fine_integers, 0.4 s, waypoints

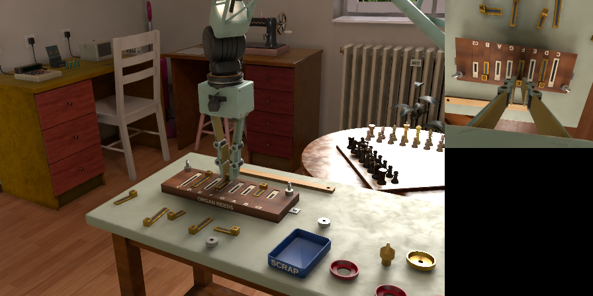R 735 -553 818, -1 0 -100, 100 0 -1, 15. Base. Camera 147 381 1326, 51 -78 -37, -85 -53 -4
73476,-55300,81810,-22226,-22179,87,1488,0,0,0

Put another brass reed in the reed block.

73416,-55224,81427,-22093,-22430,93,824,3,-3,-1
